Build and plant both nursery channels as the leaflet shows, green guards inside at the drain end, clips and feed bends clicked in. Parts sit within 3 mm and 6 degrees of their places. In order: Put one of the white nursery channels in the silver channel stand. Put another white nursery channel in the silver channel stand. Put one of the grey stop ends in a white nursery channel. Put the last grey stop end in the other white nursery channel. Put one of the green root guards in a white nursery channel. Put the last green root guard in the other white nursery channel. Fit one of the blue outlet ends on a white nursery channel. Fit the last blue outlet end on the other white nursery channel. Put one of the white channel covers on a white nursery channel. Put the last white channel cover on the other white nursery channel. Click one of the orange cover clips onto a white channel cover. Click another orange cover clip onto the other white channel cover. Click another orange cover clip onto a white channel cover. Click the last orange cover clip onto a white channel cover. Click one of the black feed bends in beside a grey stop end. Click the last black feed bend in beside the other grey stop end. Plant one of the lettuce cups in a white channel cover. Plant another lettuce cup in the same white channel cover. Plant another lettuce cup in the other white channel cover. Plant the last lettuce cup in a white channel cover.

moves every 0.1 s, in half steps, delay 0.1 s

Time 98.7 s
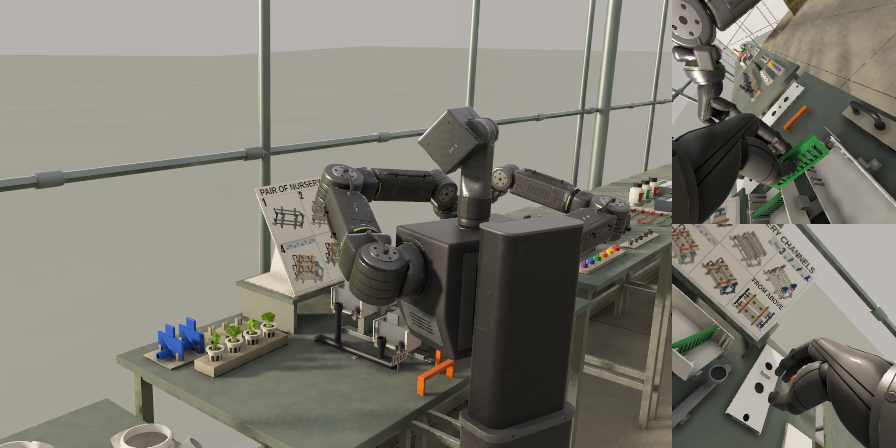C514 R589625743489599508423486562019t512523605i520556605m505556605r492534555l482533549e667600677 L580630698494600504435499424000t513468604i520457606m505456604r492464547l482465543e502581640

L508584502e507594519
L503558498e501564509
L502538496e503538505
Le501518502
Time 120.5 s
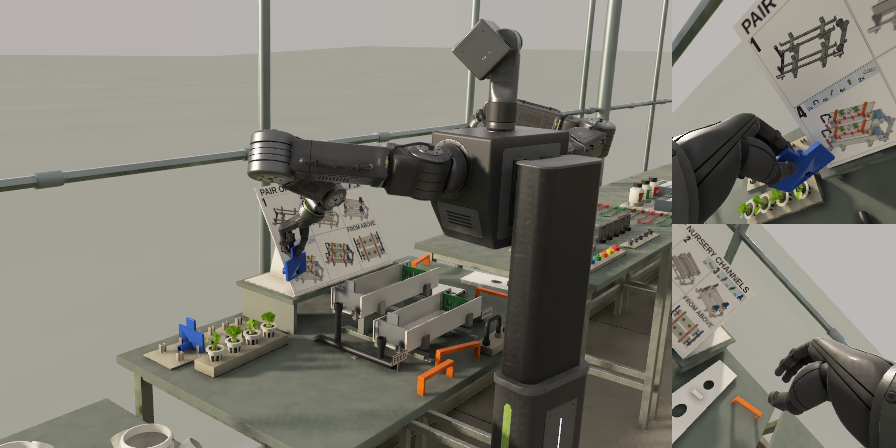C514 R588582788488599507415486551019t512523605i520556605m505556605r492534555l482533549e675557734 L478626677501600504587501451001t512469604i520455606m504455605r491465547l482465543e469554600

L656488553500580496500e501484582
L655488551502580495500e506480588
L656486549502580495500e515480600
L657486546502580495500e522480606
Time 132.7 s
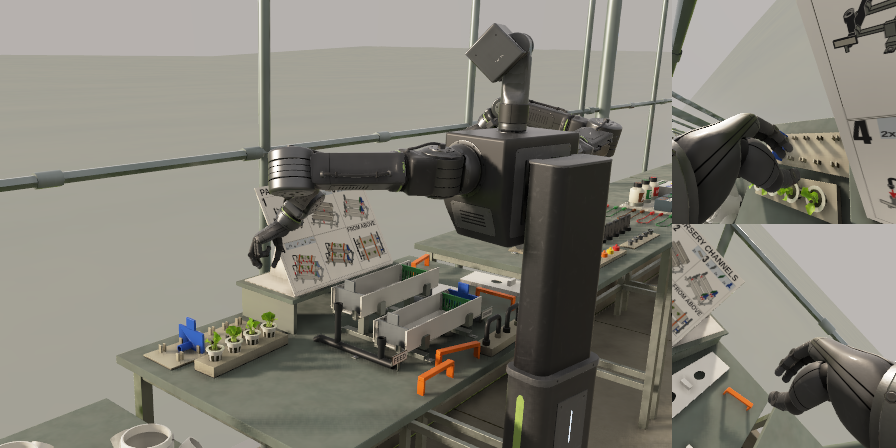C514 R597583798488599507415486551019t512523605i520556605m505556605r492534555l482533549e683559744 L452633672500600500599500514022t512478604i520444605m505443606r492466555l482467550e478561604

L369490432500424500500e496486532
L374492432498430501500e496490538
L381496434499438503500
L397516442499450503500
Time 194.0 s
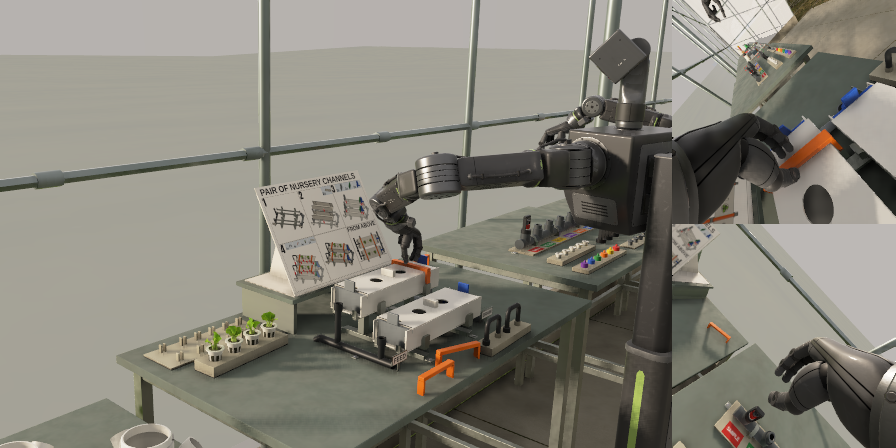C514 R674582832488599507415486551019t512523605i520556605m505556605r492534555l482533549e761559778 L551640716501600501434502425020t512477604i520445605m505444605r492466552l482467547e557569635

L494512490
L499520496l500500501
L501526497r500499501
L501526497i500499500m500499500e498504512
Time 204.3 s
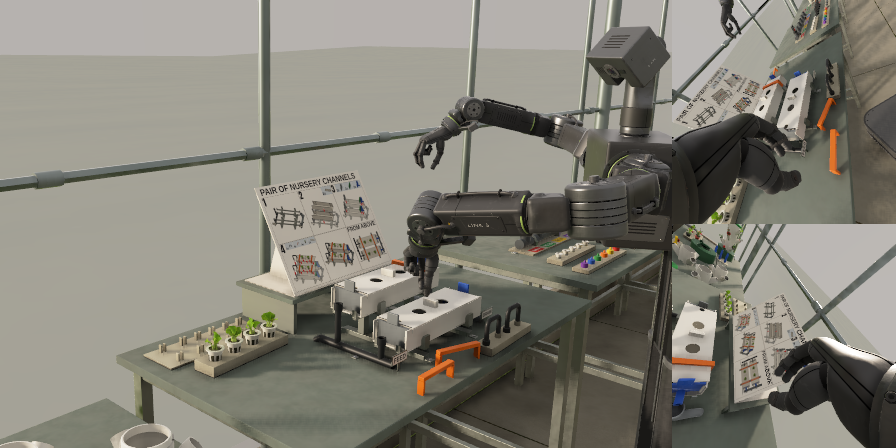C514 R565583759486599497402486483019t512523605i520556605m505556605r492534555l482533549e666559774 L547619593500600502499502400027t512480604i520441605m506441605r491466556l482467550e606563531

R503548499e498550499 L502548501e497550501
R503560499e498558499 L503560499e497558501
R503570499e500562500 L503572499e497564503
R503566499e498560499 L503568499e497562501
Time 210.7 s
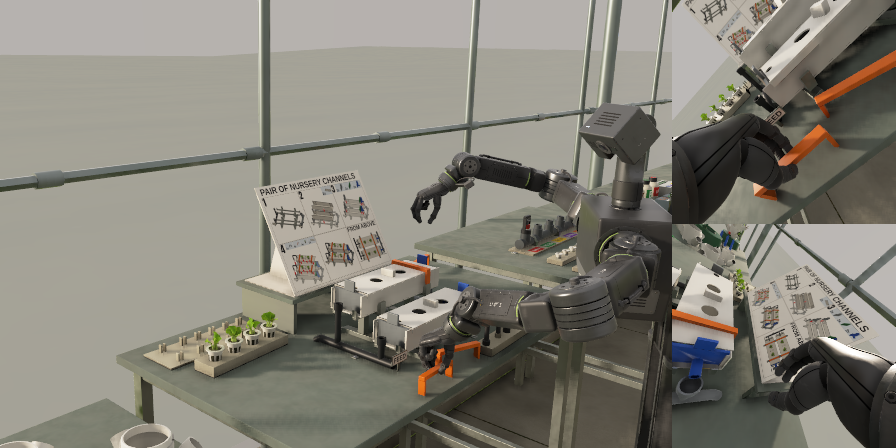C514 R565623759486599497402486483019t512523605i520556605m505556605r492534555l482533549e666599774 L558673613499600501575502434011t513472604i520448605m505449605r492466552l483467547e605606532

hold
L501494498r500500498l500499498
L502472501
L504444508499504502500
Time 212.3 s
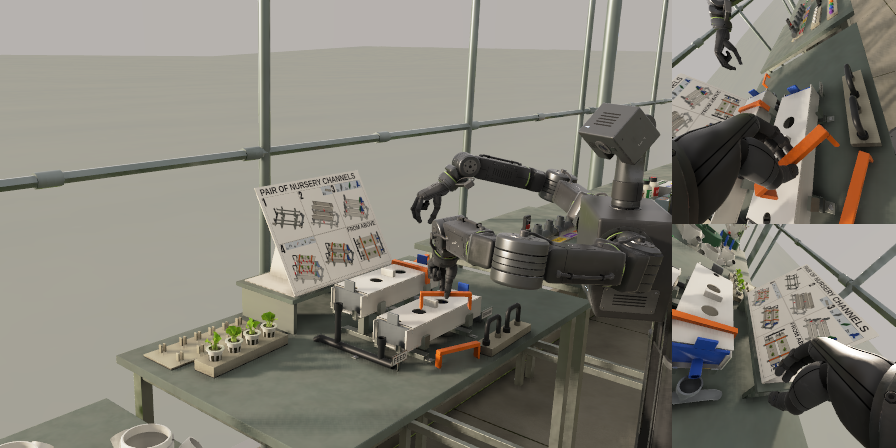C514 R565623759486599497402486483019t512523605i520556605m505556605r492534555l482533549e666599774 L567642655500600502492502400011t513473604i520449605m505449605r491465548l482466543e583593560

L532484623502574501500
L530486622502570501500
L531496620503562499500e483526650
L530508611503548499500e495520644
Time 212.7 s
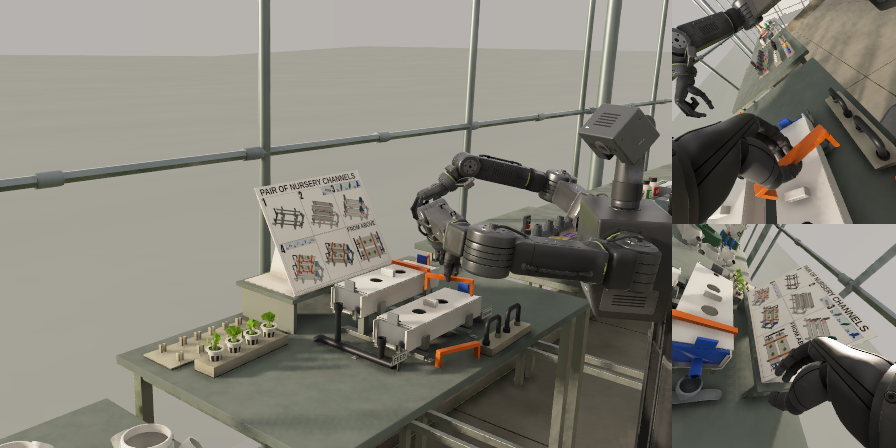C514 R565623760486599497402486483019t512523605i520556605m505556605r492534555l482533549e666600774 L573639677501600502451502413011t513473604i520449605m505449605r491465548l482466543e575596585

L525524589502532501500
L517538561502518501500
L508538532
L504530512
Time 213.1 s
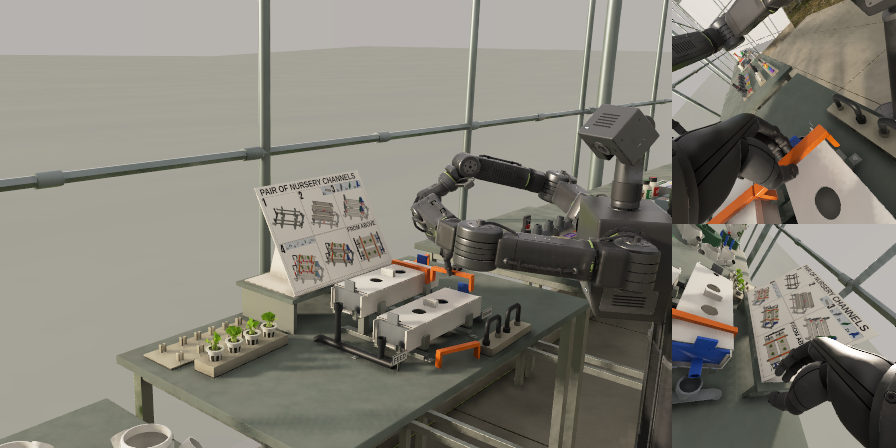C514 R565623760486599497402486483019t512523605i520556605m505556605r492534555l482533549e666600774 L577642693503600502432503426011t513473604i520449605m505449605r491465548l482466543e575600605

L502518501
hold
hold
hold
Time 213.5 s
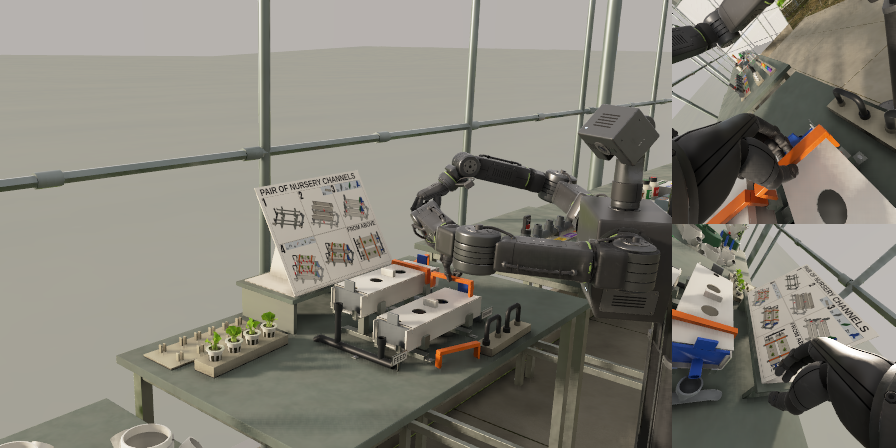C514 R565623759486599497402486483019t512523605i520556605m505556605r492534555l482533549e666600774 L577646695503600502432503427011t513473604i520449605m505449605r491465548l482466543e575602607

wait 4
L501498496
hold
hold
L504500495502502501500
L504502495504502499500
L504506495
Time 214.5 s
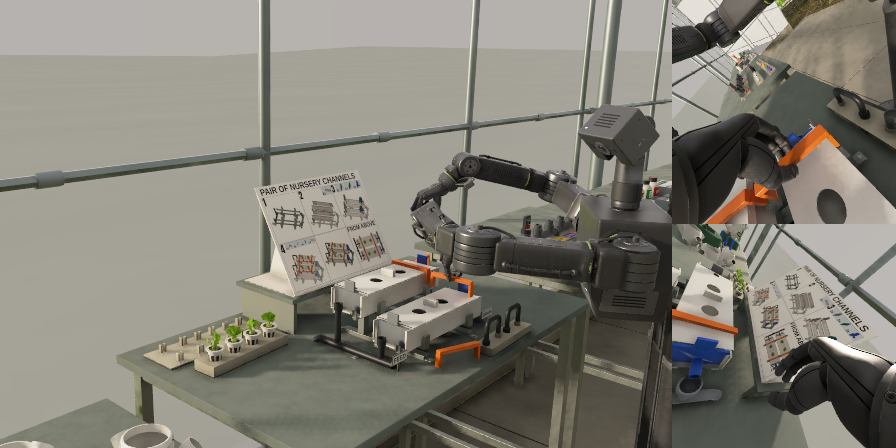C514 R565623760486599497402486483019t512523605i520556605m505556605r492534555l482533549e666600774 L577646695502600502432503427011t513473604i520449605m505449605r491465548l482466543e575603607

L503510497
L503516497
L503522499t501484495r500499499l500499499
L503530499
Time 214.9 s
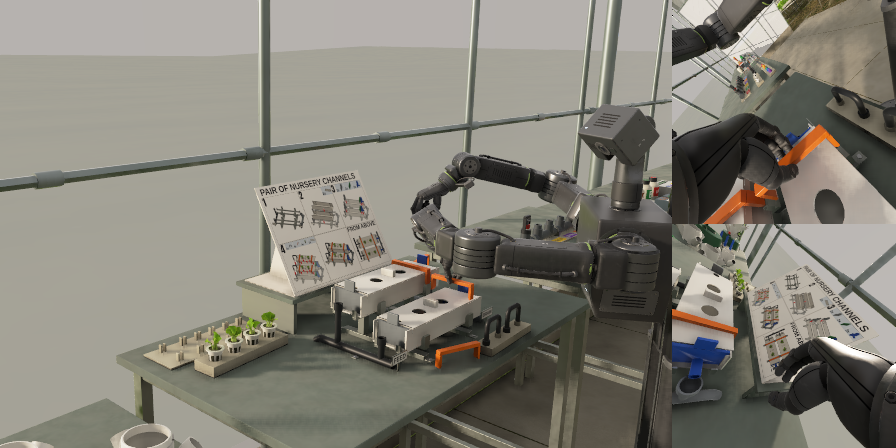C514 R565623760486599497402486483019t512523605i520556605m505556605r492534555l482533549e666600774 L577648695503600504431505428011t513473604i520449605m505449605r491465548l482466543e575604606

L503534499
L501534496
L501530496
L501520496
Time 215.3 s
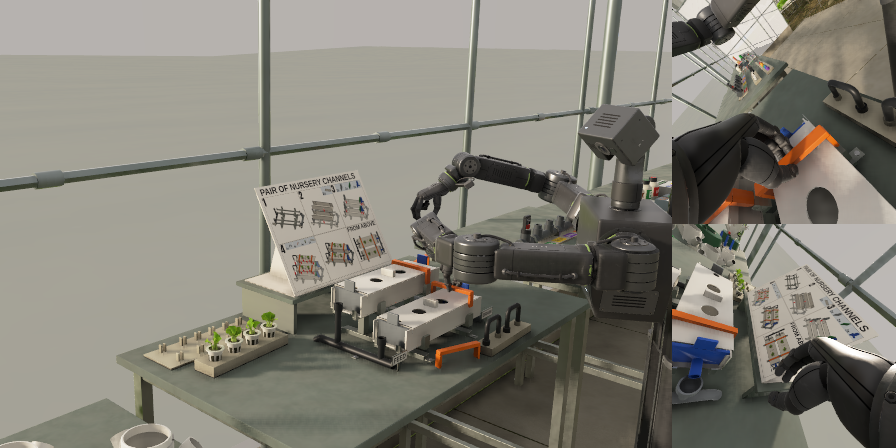C514 R565623760486599497402486483019t512523605i520556605m505556605r492534555l482533549e666600774 L577653695503600504431505428011t513472604i520448605m505449605r491465547l482465542e575607606

hold
hold
hold
Lt500488496i499506498m500506497r500499500
L501498496t500496499i500502499m500502499r500499500
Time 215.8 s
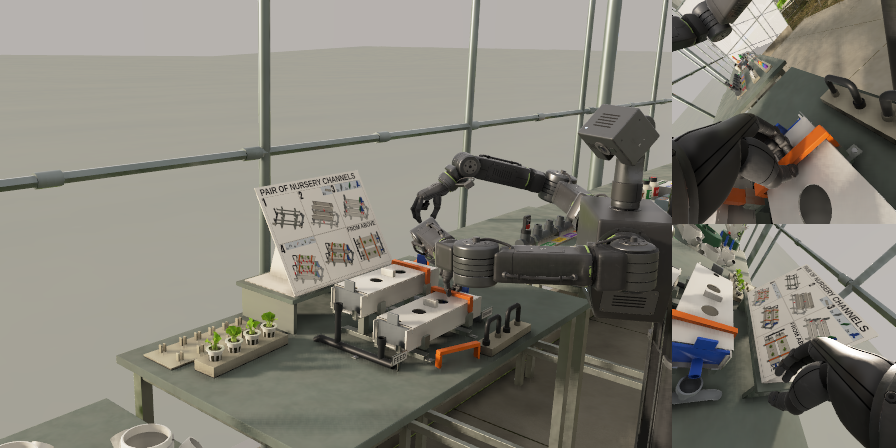C514 R565623760486599497402486483019t512523605i520556605m505556605r492534555l482533549e666600774 L577656695503600504431505428011t513472604i520448605m505449605r491465547l482465542e575609606

Lt500501500i500499500m500499500r500501500
Lt500501500i500499500m500499500r500501500
L501498496t500501500i500498500m500498500
Lt500502500i500497500m500498500e501494504
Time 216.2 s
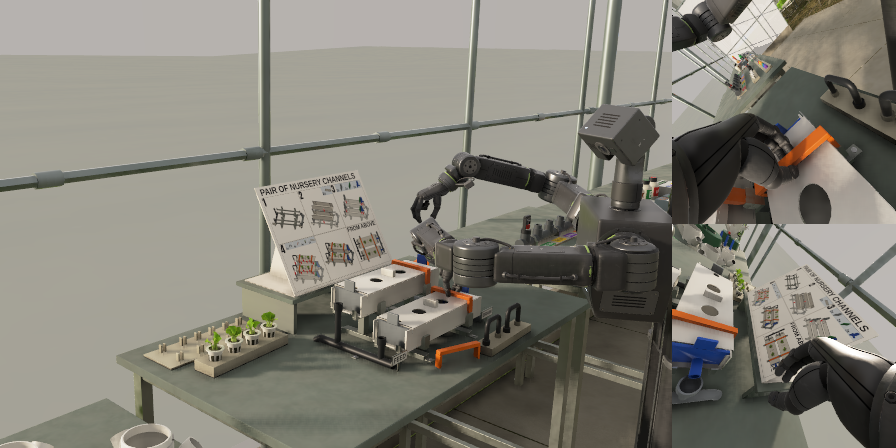C514 R565623760486599497402486483019t512523605i520556605m505556605r492534555l482533549e666600774 L577656695503600504431505428014t513474604i520447605m505447605r492465547l482465542e575609606

L503492499497496503500
L502484501494490504500i500499500m500498500r500500501l500501501
L501480498t500501500r500501503l501502502
L496478492t500501500r500501506l500501503
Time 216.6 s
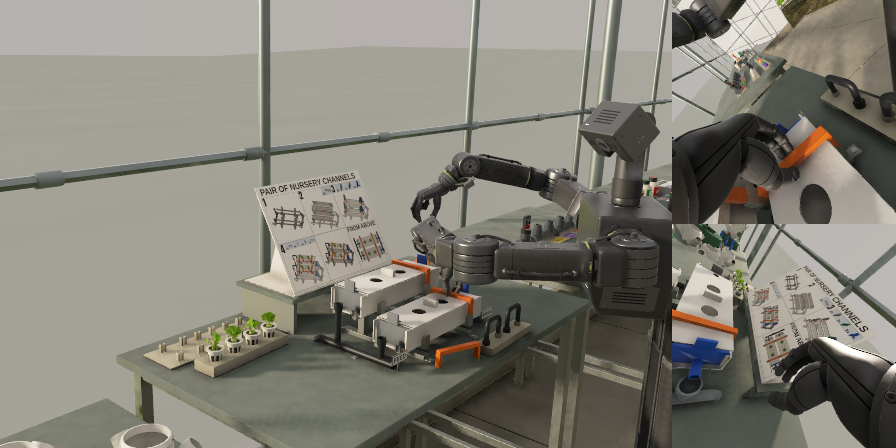C514 R565623759486599497402486483019t512523605i520556605m505556605r492534555l482533549e666598775 L577655695502600503433503426019t512476604i520445605m505445605r492465547l482465543e575607606

L489484482l500501503
L484492478i500499500l500501505
L487502481r500500502
L493512489r500500502
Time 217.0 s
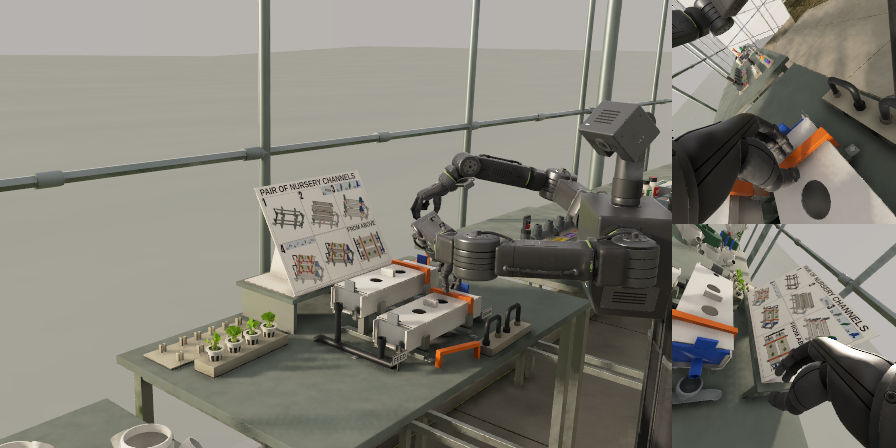C514 R565623760486599497402486483019t512523605i520556605m505556605r492534555l482533549e666598775 L576652693501600502434502425020t512477604i520444605m506444605r492466553l482467547e574605604

L499520496
L503526499r500500501
L503526497r500500501
L501532496i500499501m500498501
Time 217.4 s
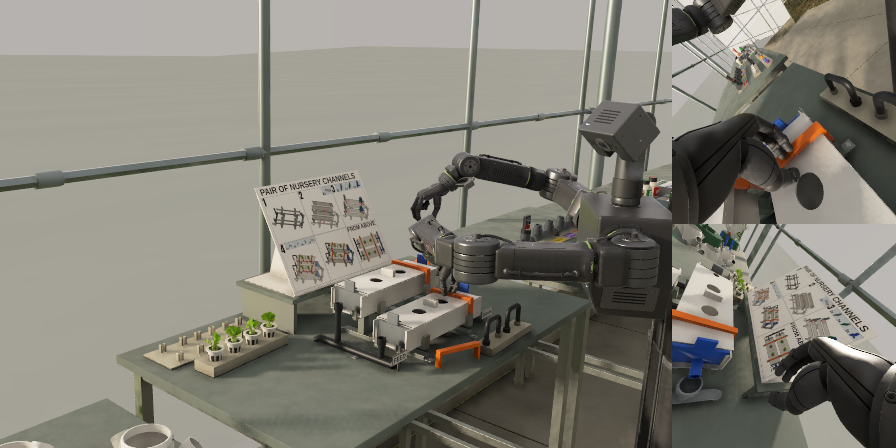C514 R566623759486599497402486483019t512523605i520556605m505556605r492534555l482533549e666598775 L575655692501600502434502425018t512477604i520446604m505446604r492466555l482467549e574607603

L499532497i500497502m500496502
L499528497m500494503
L497518497i500494503m500493503
L497508495i501493504m500492503e499492504
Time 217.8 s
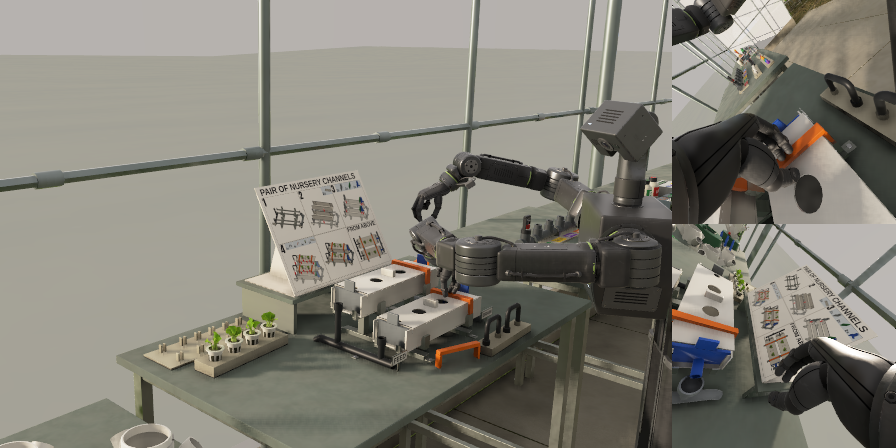C514 R566623759486599497402486483019t512523605i520556605m505556605r492534555l482533549e666598775 L575655692502600503434503425016t512477604i519448603m505448603r492466555l482467549e574608604

L497496495i501493504m501491503
L501488498i501493503m501492503
L508486507
L518486515i500495501m500498501
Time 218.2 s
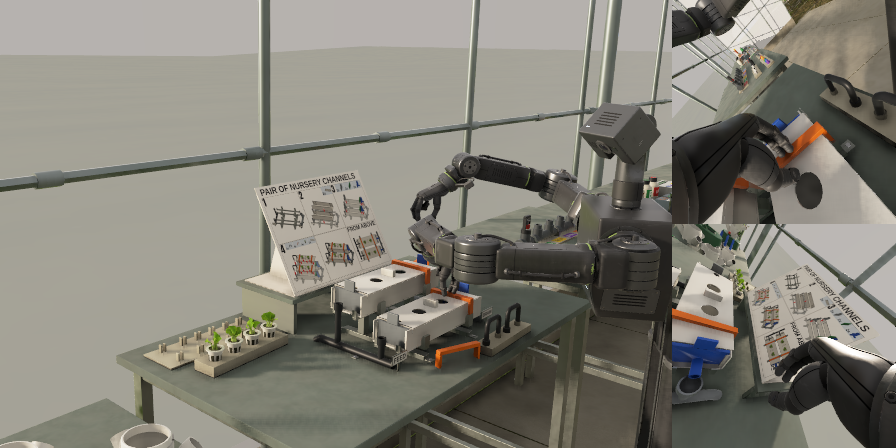C514 R565623760486599497402486483019t512523605i520556605m505556605r492534555l482533549e666599774 L574654692502600502434503425022t512477604i520444606m506441606r492466555l482467549e574606603

L520494515i500501499m500503499
L517508512i500504498m500505498
L508520507
L504522501
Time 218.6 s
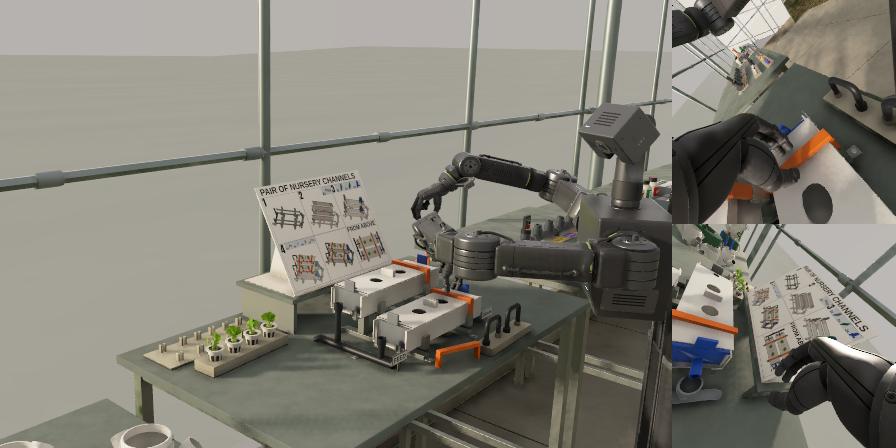C514 R566623760486599497402486483019t512523605i520556605m505556605r492534555l482533549e666599774 L577654695501600502434502425022t512477604i520443606m506443606r492466555l482467549e575606606

L503516499
hold
hold
hold
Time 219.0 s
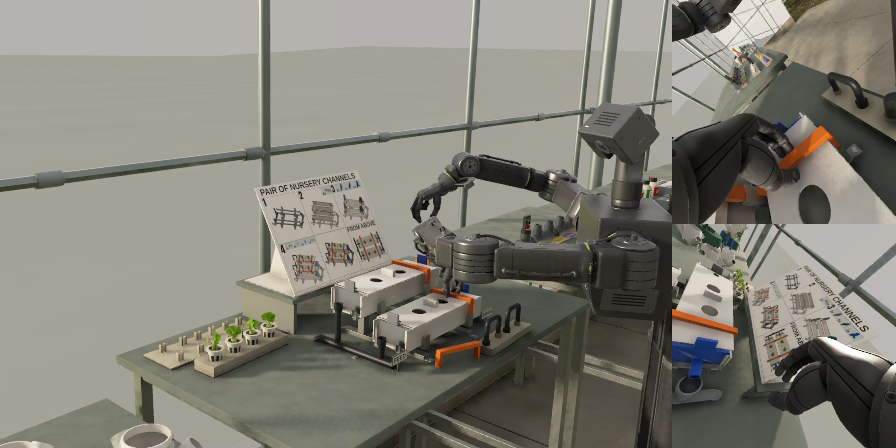C514 R565623760486599497402486483019t512523605i520556605m505556605r492534555l482533549e666599774 L577656695501600502434502425021t512477604i520444605m506444605r492466555l482467549e575607606

hold
Lt500496500i500504500m500505500
hold
Lt500496500i500505500m499505500
Lt500496500i499500500m499500500
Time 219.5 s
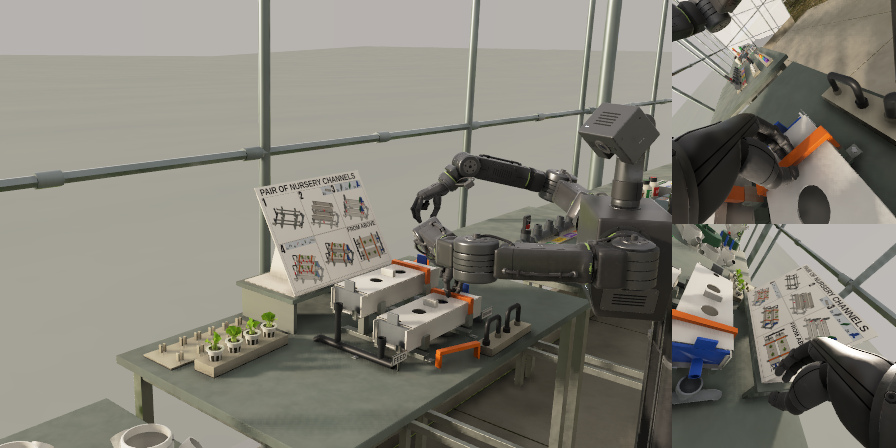C514 R565623760486599497402486483019t512523605i520556605m505556605r492534555l482533549e666599774 L578657695501600502434502425015t512474604i521446605m506447605r492466555l482467549e575607606

Lt501493498i499504499m499504498
Lt502483494i498509497m500509496r500500498l501500498
Lt503474487i498515494m500514493
Lt503475488r500500497
Lt503475488i498515494m499515493l501500498
Lr500500498
Lr500500498l500500498
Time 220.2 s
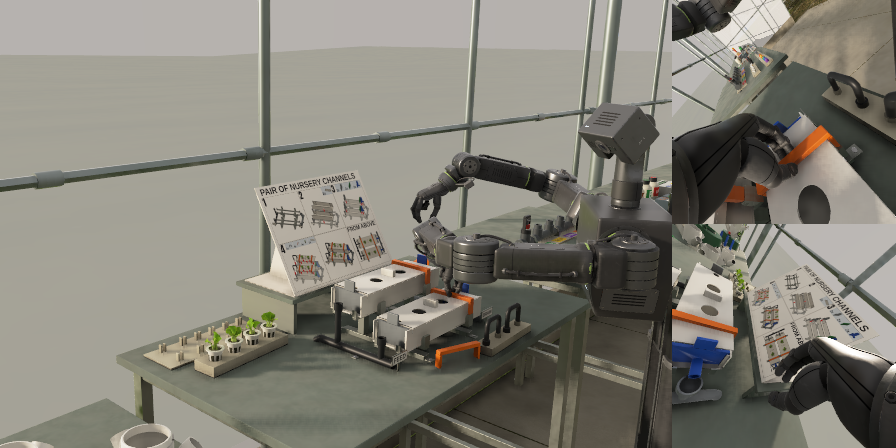C514 R565623760486599497402486483019t512523605i520556605m505556605r492534555l482533549e666599774 L577657695501600502434502425010t513471604i521448605m507448605r492466552l483467547e575607606

hold
Li497514495r500500498l500500498
hold
Lt502476489m497513494r500500498l500499499
L501496496
L501494496
L501492496t502477490i497513495r500499499l500499499
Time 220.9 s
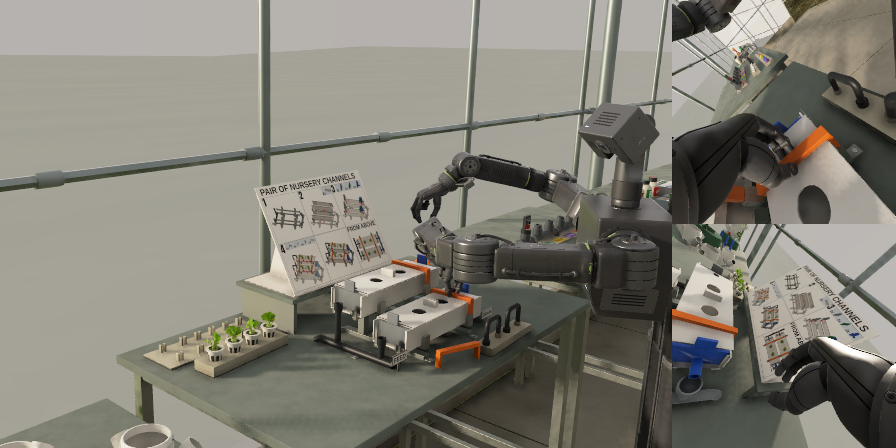C514 R565623760486599497402486483019t512523605i520556605m505556605r492534555l482533549e666599774 L577657695501600502434502425010t513471604i521448605m506448605r492466549l482466544e575607606

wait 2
L501496498t501488496i499507498m499507497
Lt501500500i501500500m500501500r500501500l500500501
Lt500501500i501499500m500499500
Lt500501500i500499500m500499500
Lt500501499i500498499m500498499
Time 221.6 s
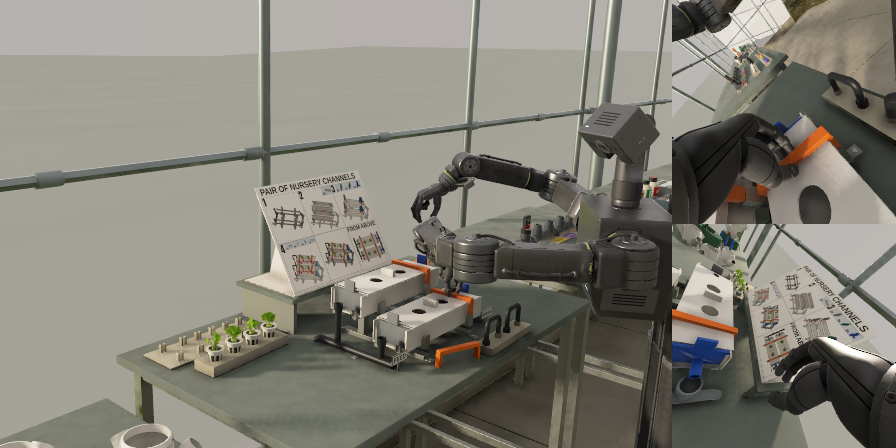C514 R565623760486599497402486483019t512523605i520556605m505556605r492534555l482533549e666599774 L577656695501600502434502425014t513473604i521446606m506447606r492466548l482465544e575607606

Lt500502499i500498499m500498499
L503500497t500507500i500494500m500494500r500500502l500501502
Li499496500m500496500r500499504l500501503
Lr500500504l500500503
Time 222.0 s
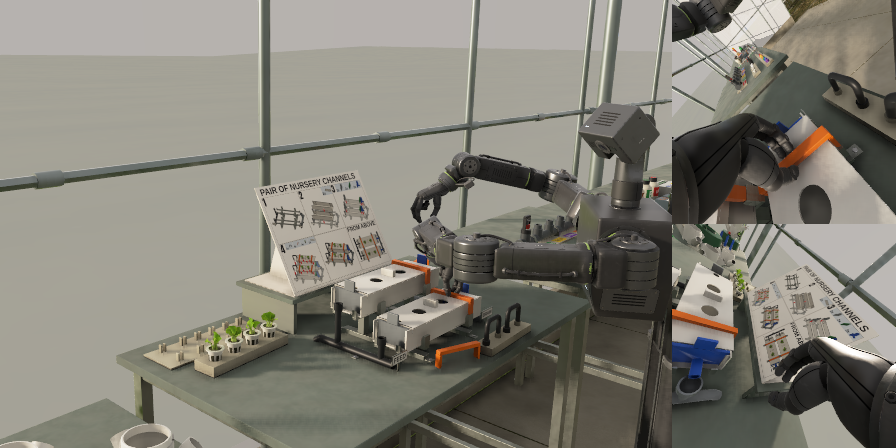C514 R565623760486599497402486483019t512523605i520556605m505556605r492534555l482533549e666599774 L577656695501600502434502425020t513476604i521443605m506443605r492467549l482466544e575607606

Lr500501503l500500502
R504502514t500494500i500505500m500505500 L501482496500498500500r500500504l501501503
R507512542500504500500i500506500m500506500e500502500 L499452491e500472494
R510524582501512498500t500495500 L491422470500492500500e497456465
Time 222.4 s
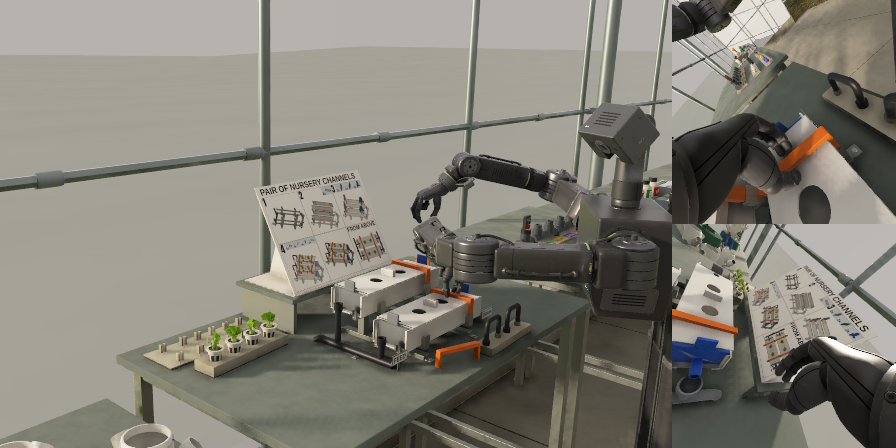C514 R565623760486599497402486483022t512522605i520557605m506557605r492534555l482533549e666599774 L577656695501600502434502425027t513480604i520441605m506441605r492467553l482467548e575607606

R513536616501524496500 L478404433500482500500e496446425
R515544642502536494500 L466406395503466499500e500446382
R516548653503546492500 L455422366503450497500e512452348
R516552658501550490500 L448442349505436497500e528458330
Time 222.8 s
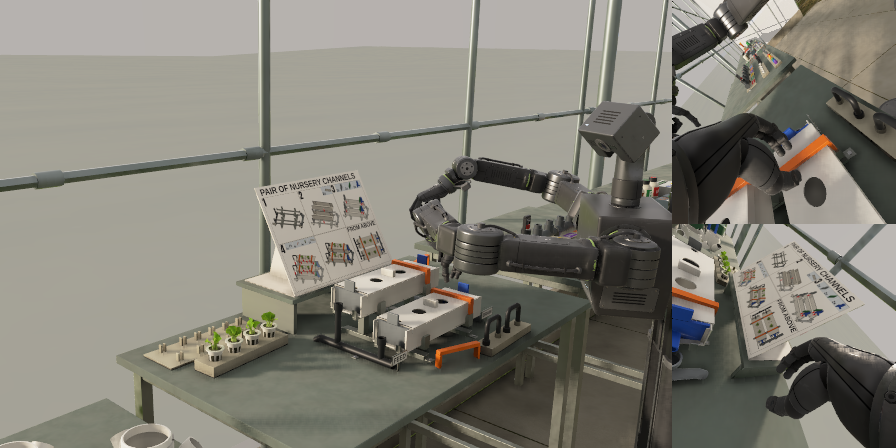C514 R567629778488599498401488494031t512517605i520562605m506562605r492534555l482533549e669600775 L574642686500600502442502419027t513480604i520441605m506441605r492466555l482467550e574598595

R516556658501552490500 L446458342505428497500
R517568656501552490500 L445470338505424497500
R518582647501552492500 L447478338505424497500e572488345
R515594625501548492500 L447482338505422497500e584488357
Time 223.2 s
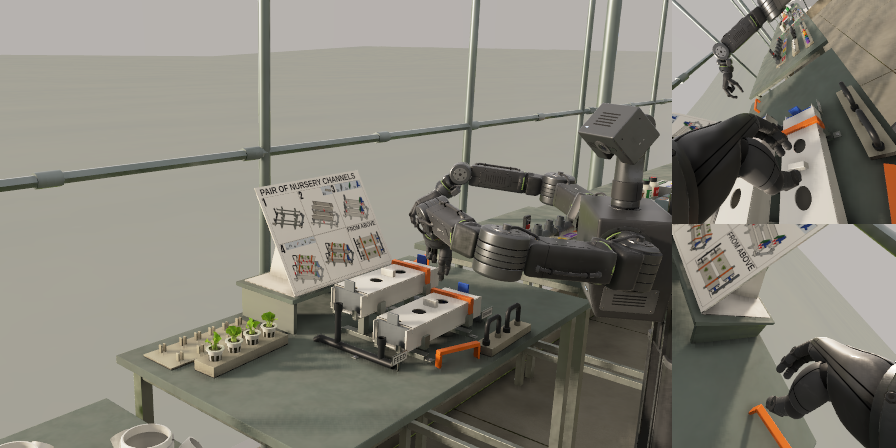C514 R570639804494600500403494523031t512517605i520562605m506562605r492534555l482533549e665601775 L565634661500600506477505403027t513480604i520441605m506441605r492466555l482467550e580593566

R512602597500540494500 L445482338504422499500
R507602566501530496500 L445484338504422499500
R504592537 L445482338504424499500
R502574518 L445484338504424501500
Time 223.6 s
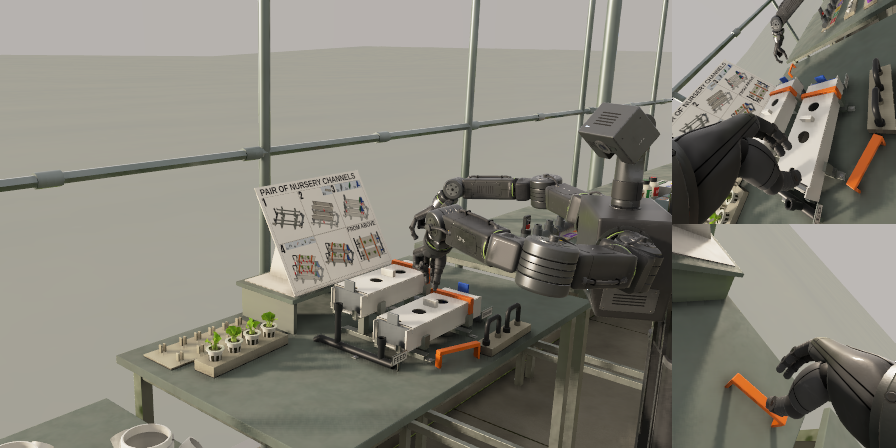C514 R572655823498600500411498545031t512517605i520562605m506562605r492534555l482533549e657603774 L555631635497600508522509403027t513480604i520441605m506441605r492466555l482467550e595592543

R503552505502504501500 L445482338504422501500
R502530501 L445484338503424503500
L445484338503426503500
L447484345501434503500
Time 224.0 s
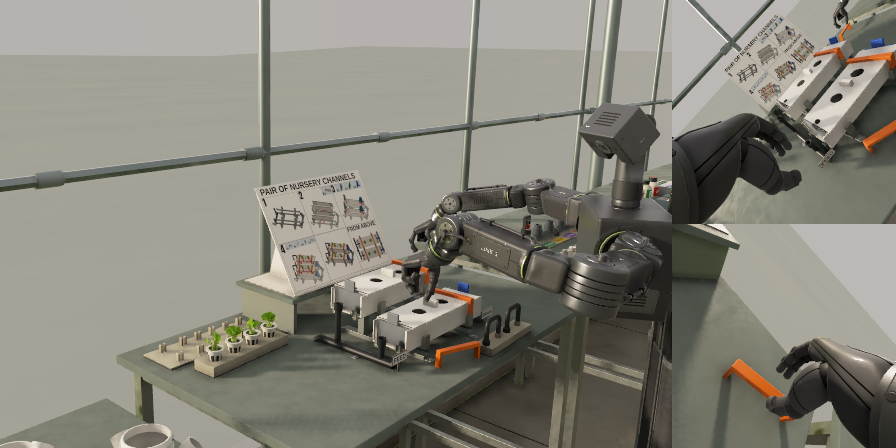C514 R572666825498600501413498549031t512517605i520562605m506562605r492534555l482533549e654607773 L545628608493599509562512422027t513480604i520441605m506441605r492466555l482467550e610596529

R501500498 L451486357499448502500
L458488376499464502500
L465490397499478502500
L474492421499488502500
